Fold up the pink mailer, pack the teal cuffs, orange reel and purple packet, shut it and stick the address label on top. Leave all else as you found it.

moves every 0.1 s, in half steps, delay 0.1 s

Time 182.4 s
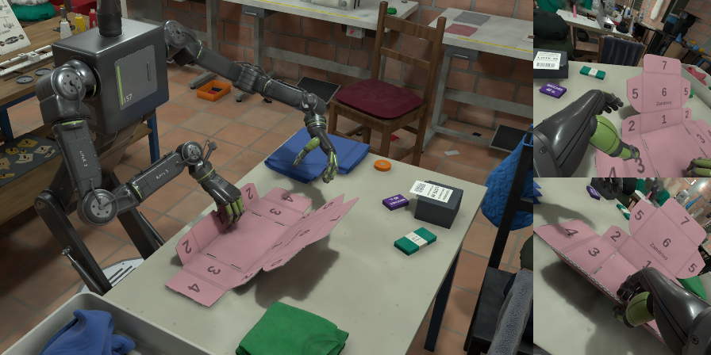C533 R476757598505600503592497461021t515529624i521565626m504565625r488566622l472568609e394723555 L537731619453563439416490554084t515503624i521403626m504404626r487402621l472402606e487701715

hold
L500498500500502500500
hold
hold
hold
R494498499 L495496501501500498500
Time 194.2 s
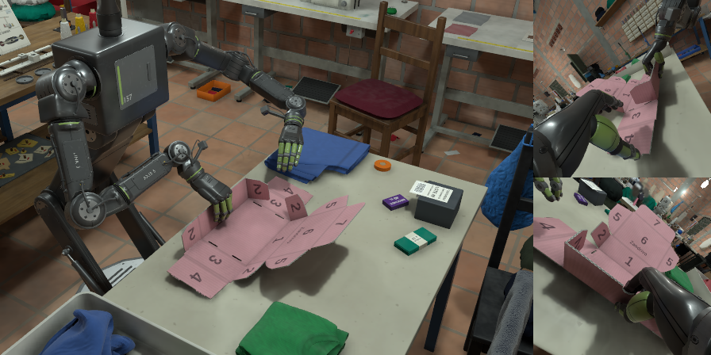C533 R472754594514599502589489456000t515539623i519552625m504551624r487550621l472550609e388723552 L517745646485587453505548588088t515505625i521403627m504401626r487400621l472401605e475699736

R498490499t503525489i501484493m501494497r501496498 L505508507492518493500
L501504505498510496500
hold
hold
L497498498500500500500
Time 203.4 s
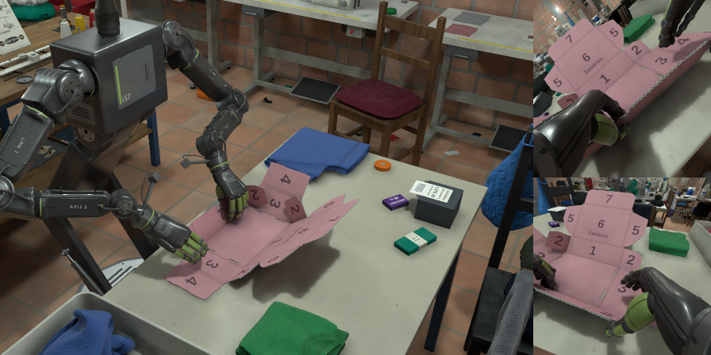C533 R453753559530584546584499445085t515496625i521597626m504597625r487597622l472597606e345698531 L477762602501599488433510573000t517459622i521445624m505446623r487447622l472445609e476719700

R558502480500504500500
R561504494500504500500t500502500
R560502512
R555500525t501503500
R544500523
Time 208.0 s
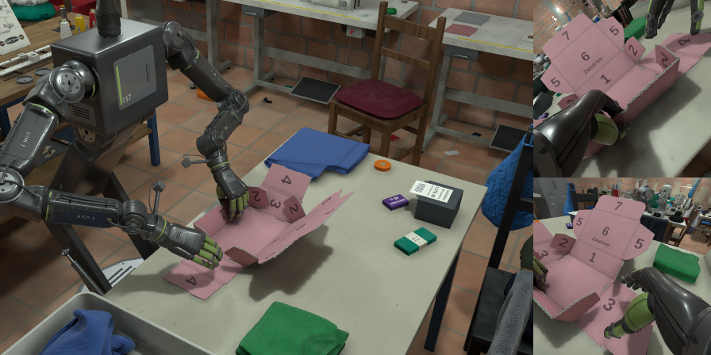C533 R460750548523586545594492466090t515494624i521599626m504599625r487600622l472599605e354688523 L478762601501599488432510573000t517459622i521445625m505447623r487447622l472445609e476719701

R502500504502502501500 L498510503502500501500
R508506507505508503500 L494524506505500503500
R502502504502504504500 L492532509507502504500
R489490496491490495500 L492532509
R478478490482478487500
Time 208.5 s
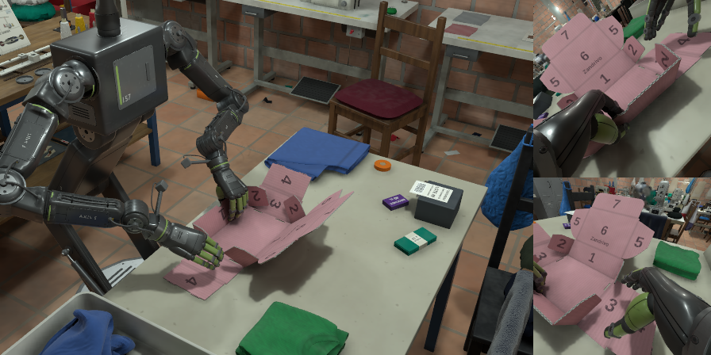C533 R461750549523586546593494464090t515494624i521599626m504599625r487600622l472599605e355689523 L477762601501599488433509573000t517458622i520445624m505446623r487449622l472447609e476719700

R477474492478474485500
R477472492478474485500
R476472493478474485500
R476474493478472485500
R479480493478472485500
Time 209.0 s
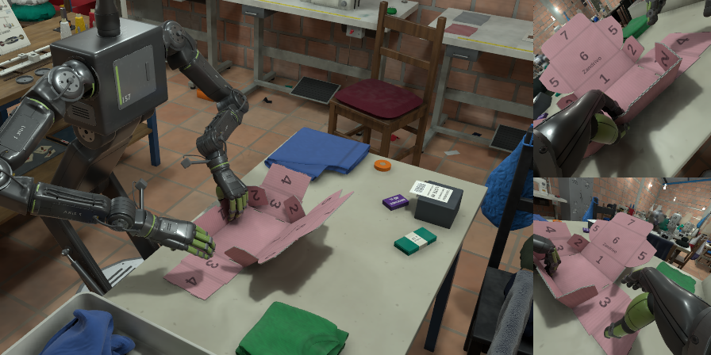C533 R455744546526590536596479485090t515494624i521599626m504599625r487600622l472599605e349679521 L477762601501599488433509574000t517458623i520445624m505446623r487449622l472447609e476719701

R480484491481472485500
R483490490486470485500e475512511
R485498487488468484500e480526514 L495520509505500503500
R486506485489468482500 L498494508502500501500
R490508485492468482500 L501468505499500497500
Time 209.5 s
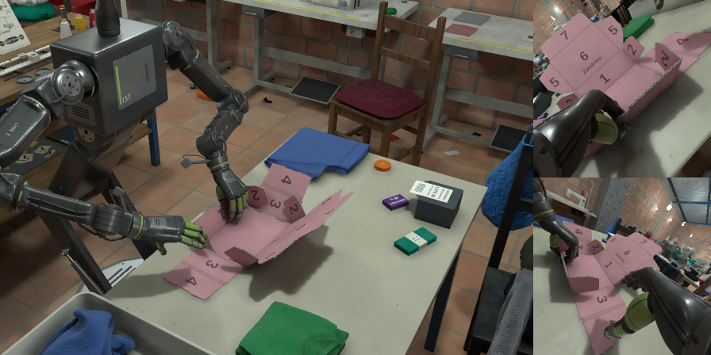C533 R449741542531591528591463518090t515494624i521599626m504599625r487600622l472599605e343679523 L477762602501599488433509574000t517458622i520444624m505446624r487449622l472447609e476719701

R490512485494466483500 L503444502496500495500
R490514485496466484500 L503444502t502477489i500516494m500506498r500501500l500501500
R488516484496468484500 L502468501498500499500e512490495
R490514485496472484500 Le506494497
R493510489495478488500
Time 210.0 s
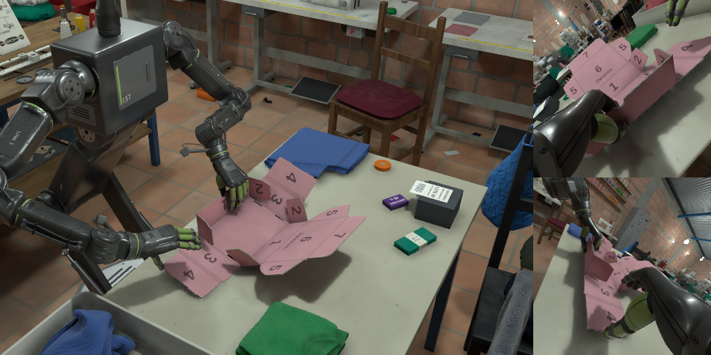C533 R446744537537587534574451545090t515494624i521599626m504599625r487600622l472599605e345689526 L478752602503599487433512573000t517457622i521444625m505446625r487449622l472447609e478717701

R494506494498484492500
hold
hold
Lt501478489i499517493m500507497
hold
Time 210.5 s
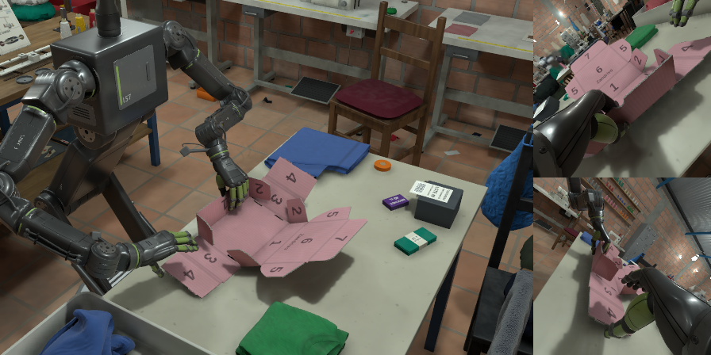C533 R445746536538585537565447554090t515494624i521599626m504599625r487600622l472599605e348693527 L478752602503599486433512573000t517457622i521444625m504447625r487449622l472448609e478717701

hold
hold
R497498505 L497498505
hold
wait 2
R491512511499496497500
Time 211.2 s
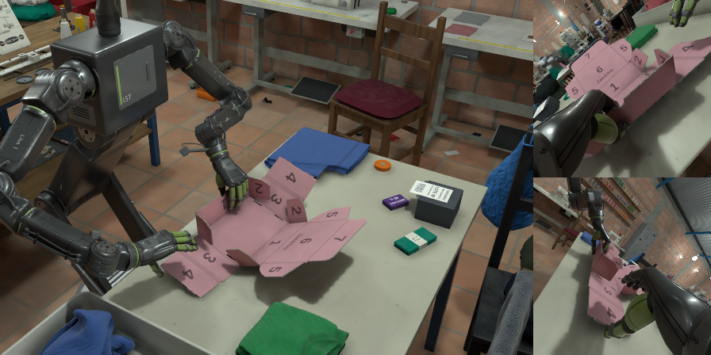C533 R445746536538585537565447554090t515494624i521599626m504599625r487600622l472599605e348693527 L478752602503599486433512573000t517457622i521444625m504447625r487449622l472448609e478717701

R485526522499494495500
R498532531500492493500
R518530538501488494500
R529516542500490496500 L501498503
R528502539502494497500 L501502503
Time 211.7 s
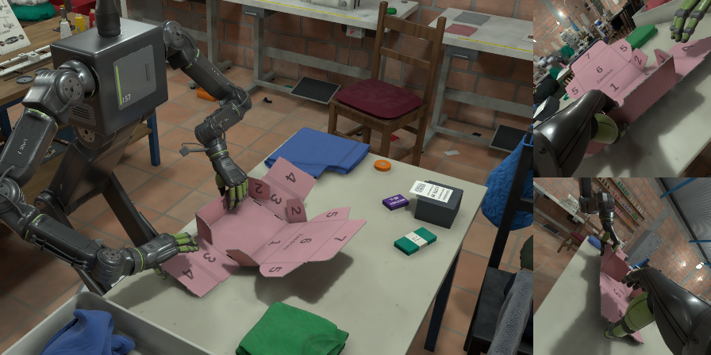C533 R446753543540583540558444559090t515494624i521599626m504599625r487600622l472599605e350698529 L477752602503599487433512573000t517457622i521444625m504447625r487449622l472448609e478717701

R518496529501496498500 L495526504502500501500
R507492516501498498500i500496500m500495500r500496500l500497501 L490552501504500505500
R504474509504498498500 L488562500505502507500
R507454511505498496500i500496500m500495500r500496500l500496502e499484490 L488556500503502506500
R518438522504496498500i500497500m500496500r500496500e502478485 L493534500
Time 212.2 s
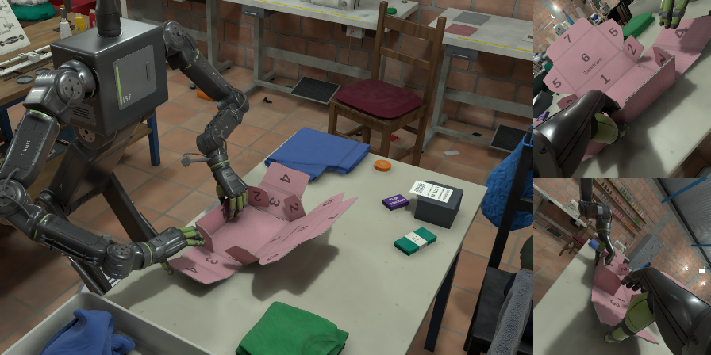C533 R449751547540582542556442560092t514488623i521595626m504595625r487597622l473594607e353701530 L477762603501599490433508573000t517458623i521444625m504447625r487449622l472448609e476719702

R529432530499496502500t501509502i500499500m500499500r500495500l500499500
R541438537493496508500t501519503i500496501m500498500r500496500
R551450543487498511500t501529503i500490501m500496500
R557472549481496517500t500529501i500488501m500495500l500501500
R560492553476496521500t500517500i500494500
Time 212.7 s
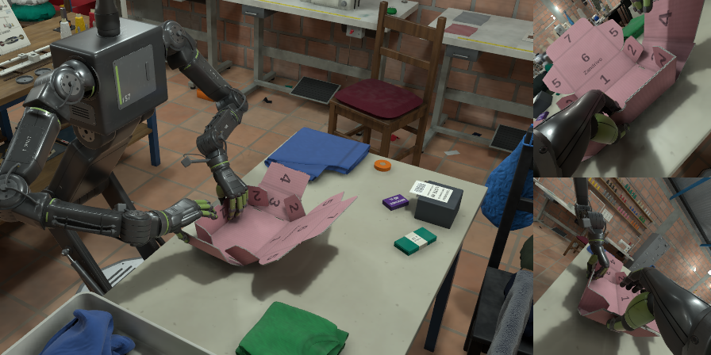C533 R458735557534586538556450566062t516511627i521586627m504590625r487591622l473592608e357695525 L477762603501599488433509573000t517459623i521446625m504448624r487450622l472448609e475719702

R562510549475496523500t499484498i500509499m500504500r500503500l500503499
R559520546475496520500t499475497e587496497
R553526540476498518500t499476496i500508499
R547528534478498518500t499486496i500504499m500503500r500502500l500501499
R545530530482498515500t499493498
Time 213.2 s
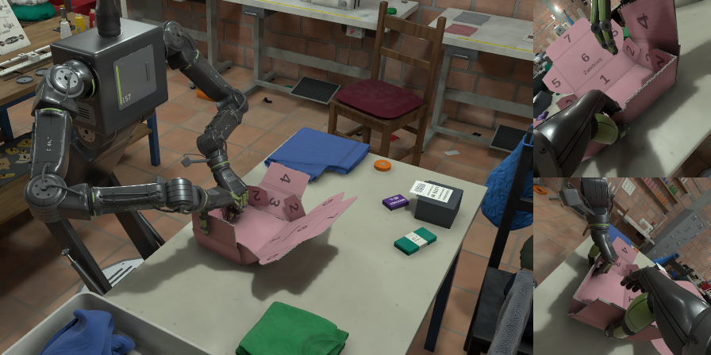C533 R472739567516597519560475576081t515496624i521592626m504593625r487594622l472595607e379694524 L477762603500599488433509573000t517459623i521446625m504448623r487450622l472448609e475719702

R543528529484498512500t499498500i500501500
R537524528t500503501
R528516523496500502500t500505502i500495500m500495500r500496500l499499500 L492530502
R501498498496500502500t500507502
R476478474498502503500t499508502i500496500m500495500r500496500l499496501
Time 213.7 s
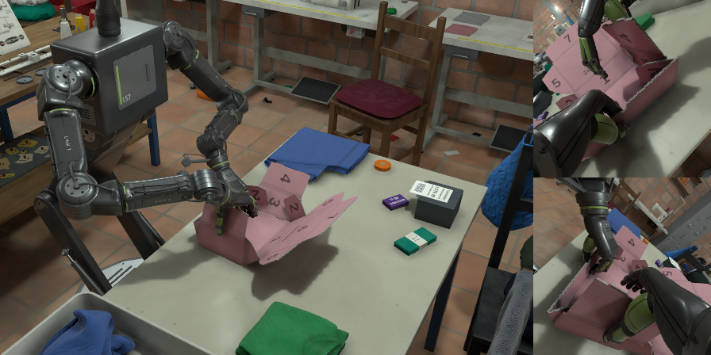C533 R481745575506600507561491579087t516489623i521591625m504592626r487593622l473590609e394695528 L477762603501599488433509573000t517459623i521446625m504449623r487450622l472448609e475719701

R457448459501506503500i500495500m500495500r500495500
R450424455502510504500i500490500m500490500r500490500l499499499
R456408463503512506500t500509501i500498500m500499499r500494500l499502499e454448467
R467398474505516507500t500512501i500499500m500501499r500497500l499502498
R480400479508522507500t500514501i500497500m500500499r500497500l499500498
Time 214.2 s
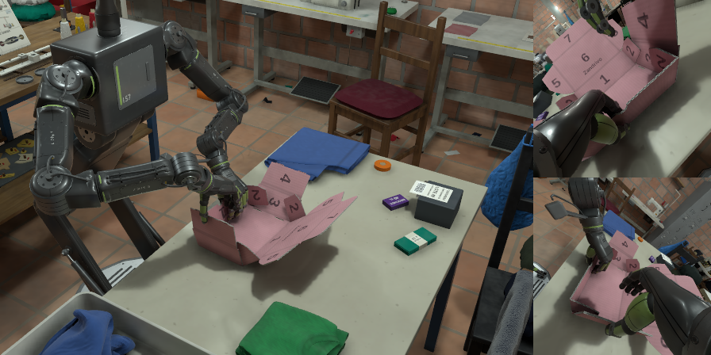C533 R470727565503600507567493574069t515500625i521584625m504584625r487583622l473583611e384687521 L477762603500599488433509573000t517459623i521446624m504449623r487450622l472448609e475719702

R491414476511526509500t501511500i500495500m500497500
R500448468514528512500t501509499i500494499m500495500r500496500l500497499
R508482463517532514500t500499499i500496500m500496501r500495500l500495500
R512500459517532514500t499508499i500490500m500489500r500490500l500494500
R512504459517532514500t499510500i500496501m500489501r500495500l500494500
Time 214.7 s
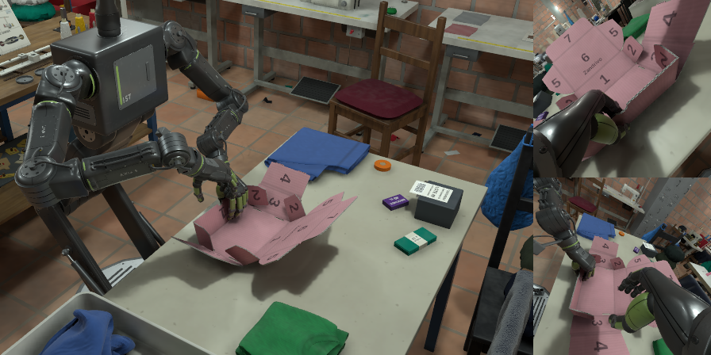C533 R469712558496598519585493552050t516513624i521577625m504580625r487577622l472579609e380679518 L477762603500599488433509573000t517459623i521446624m504449623r487450622l472448609e475719702

R511504460517532514500i500495500m500495500r500494500l500494500
R511504460517532514500t500503500i500497500m500496500
R511504460518532513500t500502499i500496499
R511504458518532513500t501512497i500492498m500495499
R511504458517532514500t500504500i500498500m500499500
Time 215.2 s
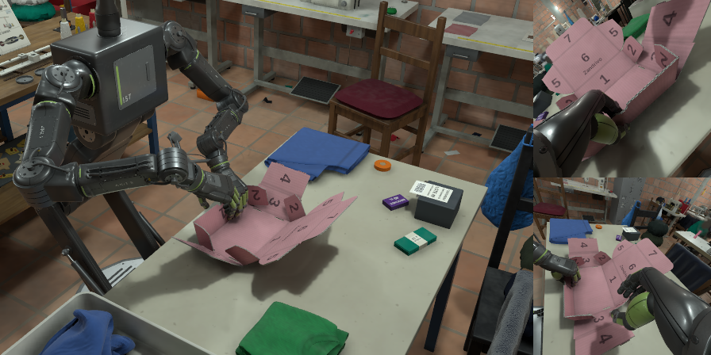C533 R471713549491593535596499527031t515523624i521570625m504570625r487570622l472572609e379679518 L477762603500599488433509573000t517459623i521446624m504449623r487450622l472448609e475719702

R510504459517532514500t501508499i500496500m500498500
R511504460517532514500t500494501i500504501m500502500e501492498
R511506460517532514500
R510510462518532513500
R511516465518532513500
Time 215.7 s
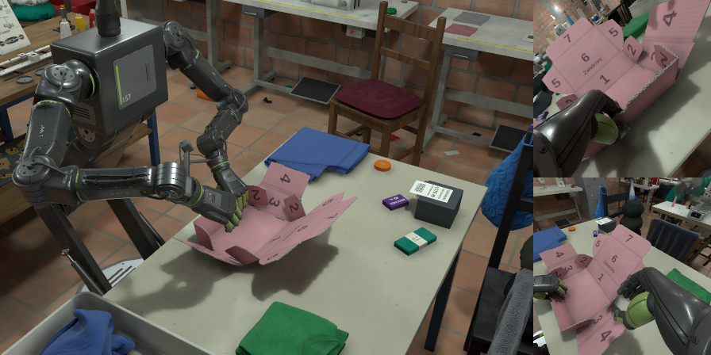C533 R474714538493584554599511495028t515526624i521569625m504569625r487570622l472572609e379678518 L477762603500599488433509573000t517459623i521446624m504449623r487450622l472448609e475719702

R514520467518530513500
R517524471521530512500
R519528474521530512500
R519532474521532512500
R518534476522530510500
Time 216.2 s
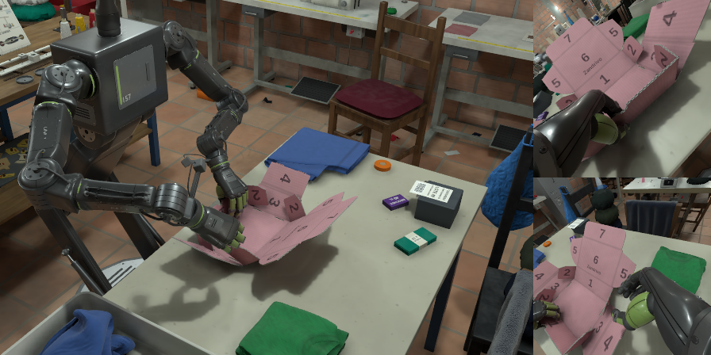C533 R479720531502572570592526471030t515524624i521569625m504570625r487570622l472572609e381681519 L477762603500599488433509573000t517459623i521446624m504449623r487450622l472448609e475719702

R517536478522530510500
R518534476522530510500
R519536479522530510500
R520534477522532510500
R517534478521532512500
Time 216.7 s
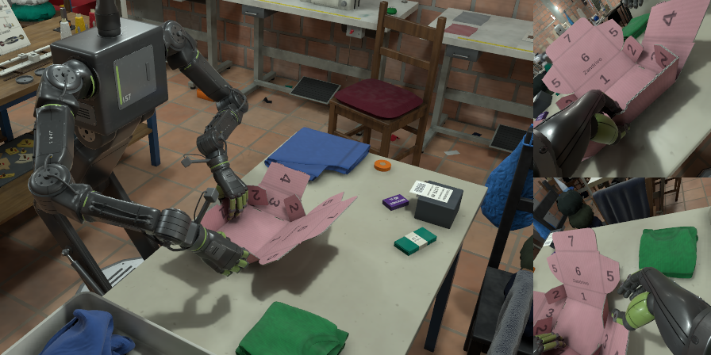C533 R484729525517556581577543454030t515524624i521569625m504570625r487570622l472572609e384685521 L477762603500599488433509573000t517459623i521446624m504449623r487450622l472448609e475719702

R517534478521530512500
R519536479522530510500
R519534479522530510500
R519532483519530511500e518506508
R529528503517526510500e523506508
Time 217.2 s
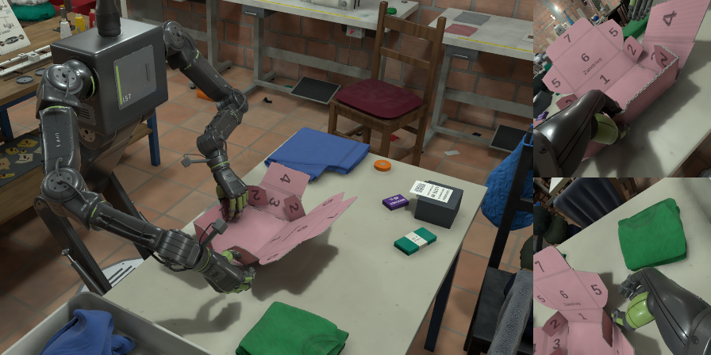C533 R490738519536542583557561445030t515524624i521569625m504570625r487570622l472572609e389689524 L477762603500599488433509573000t517459623i521446624m504449623r487450622l472448609e475719702

R541522526515520506500r500499500l500499500e525510512
R547512548508512502500t500504500i500498500m500499500
R542500559498504499500i500496500m500496500r500495500l500495500
R526488559489496491500i500495500r500494500l500495500
R506478550479492484500t500503500i500495500m500496500l500495500
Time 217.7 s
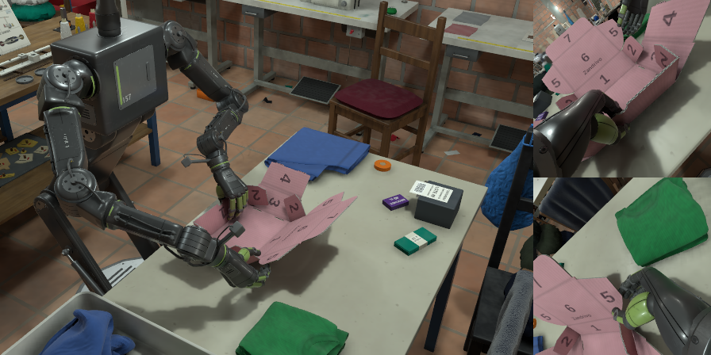C533 R501741530544537581549566443024t515528624i521567625m504567625r487566622l472569609e395691526 L477762603500599488433509573000t517459623i521446624m504449623r487450622l472448609e475719702

R485474538475490479500i500501500m500496501
R473470531476488474500t500508501m500496501r500497500l501495500
R468474528474486473500t499503501m500495500r500499500l501495500
R466476527474486473500t499504500m500494499l500495500
R464480526477488473500t500503499i500497500m500498499r500498499e449490489
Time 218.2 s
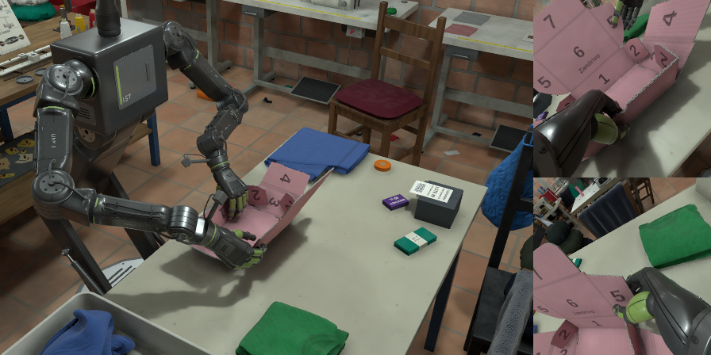C533 R496734539545546576567539436015t515533625i521567625m504561626r487562622l473562609e383690523 L477762603500599488433509573000t517459623i521446624m504449623r487450622l472448609e475719702

R464484526477488473500t501510497i500493499m500497499
R464488526477488473500t502518493i500489497m500496498r500497499
R464492526480488475500t503524489i500487495m501493497r500497499
R472494521484490479500i500490496
R479498516489494487500i499490496m500492496r500498499l500499500
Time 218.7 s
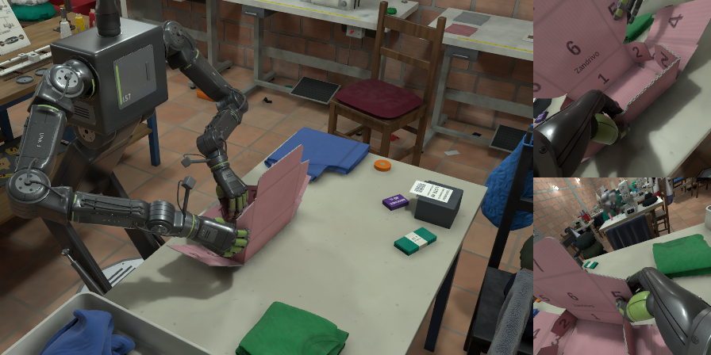C533 R486731546550550571579507439000t516546620i521559624m504559625r487559621l472560609e370689521 L477762603500599488433509573000t517460623i521446624m504449623r487450622l472448609e475719702

R488506509495496493500
R496512502i499489497m500491497
R502514501t502516492i500489496
R502514501l500499500
R499512502
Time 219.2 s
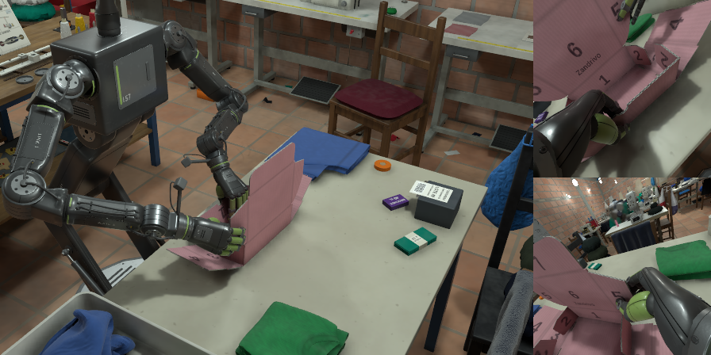C533 R484732547551550570581500441000t516546621i521559624m504558625r487559620l472559609e367690522 L477762603500599488433509573000t517460623i521446624m504449623r487450622l472448609e475719702

R499512502
hold
hold
R499516502
R499522502 Lt501481492i500510496m500503499
Rt500517492i499489496m501491496 L494528503t500493498i500504499m500501500
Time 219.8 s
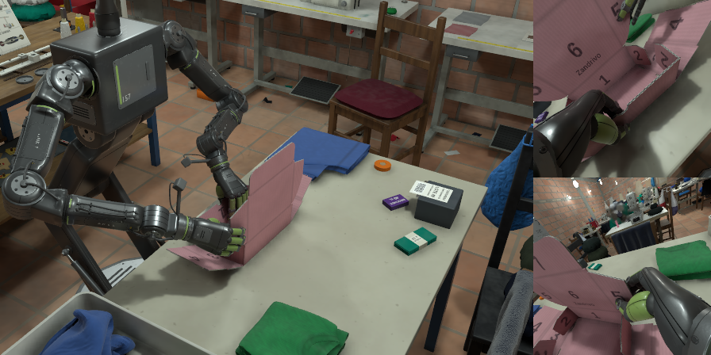C533 R484732547552549570581500441000t517546621i521558624m504558625r487558620l472558609e367691522 L477762603501599488433509573000t517460623i521446624m504449623r487450622l472448609e475719702

L493524505503500502500t500501500i500499500m500499500r500499500l500499500
L493522505t500503500i500497500m500497500r500496500l500496500
L493514505502500501500t500505500i500496500m500496500r500494500l500495500
R497518505 L493510505500500500500t499511500i500489500m500488501r500487500l500485500
L493506505499502497500t498513500i500488500m500485502r500487500
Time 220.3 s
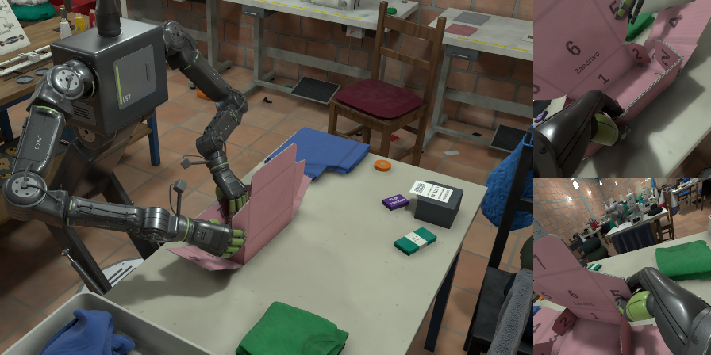C533 R485733547552549570580499441000t518546621i521559624m505558625r487558620l472558609e367691522 L477763603501599488432509573003t517463623i521443624m504446623r487447621l472444609e475720702

Rt497516492i500488496 L494502503t498510501i500488501m500485503r500489500
L495494504497500498500t498513501i500491501m500484502r500489500l501493500e501498505
L490468510491498492500t499516501i500493501m501483501r500490500l500491500e500498516
L482436515485498487500i500496500m500492500e495498525
L478416518485498487500i500494500m500496500r500492500l500491500e497496517
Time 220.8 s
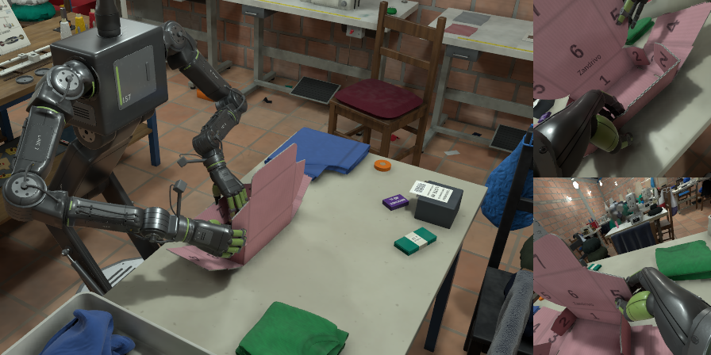C533 R485733546552549570580499441000t518546621i522559624m505558625r487558620l472558609e367691522 L475760604505599485433515573041t515481624i521427625m504423625r487428621l472427610e474720704

L483406518489498491500t500501500m500501500
L499404522497498498500m500501500
L520408534501496505500t500504500i500494500m500496500r500494500l500494500
L544430553504494514500t500514500i500485500m500485500r500485500l500486497e540450539
Rt496516493r501499500 L564452569503492518500m500486500e536432569
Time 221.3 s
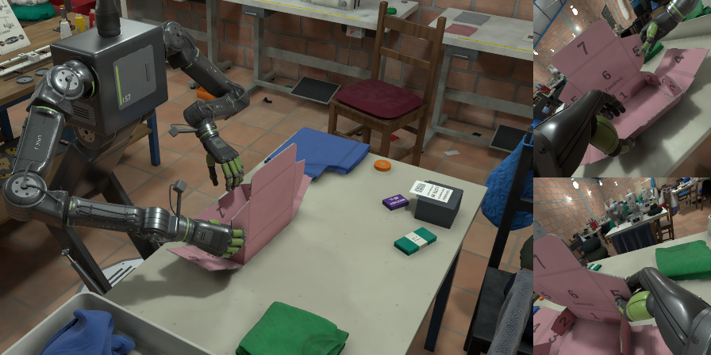C533 R485733547552549570580499441000t518546621i522559624m505558625r487558620l472558609e367691522 L473736609510597477432523569052t515487624i521420625m504419625r487419621l472417610e477716707

L575466578503490518500e524424590
L578474582502488517500i500498500m500499500r500498500l500499500e510418598
L573484586499488518500
L568494590495488516500
L563506591493488512500
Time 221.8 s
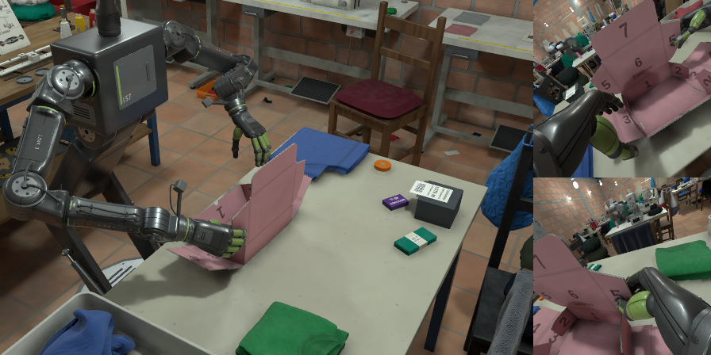C533 R485733547552549570580499441000t518546621i522559624m505558625r488558620l472558609e367691522 L492727630496598480423510563079t515500624i521406626m504406625r487405621l472405607e482695731

Rt495516492 L559514594492486509500
L558520596491486511500l500499500
L557528590489490512500
L546550573481494512500
L534572554477496517500
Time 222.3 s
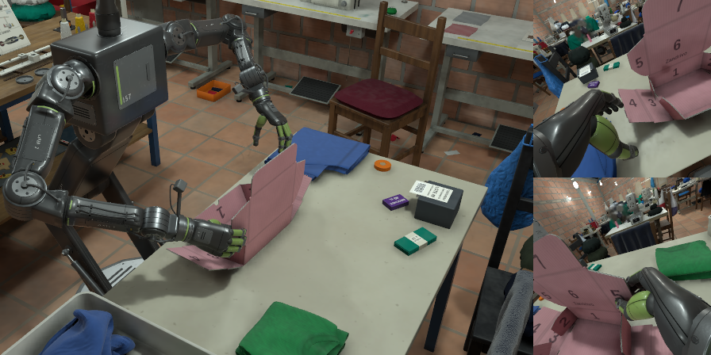C533 R485733547552549570580499440000t518547621i522559624m505558625r488558620l472558609e367691522 L506730652489595472416506554079t515501624i521406626m504407625r487405621l472406607e472669753

L518578529480500514500
L508572507486500508500
L499562495494500503500
L491550488t501498500i500499500r500502500l500501500
L481518473501498494500t501493501i500502500m500501500
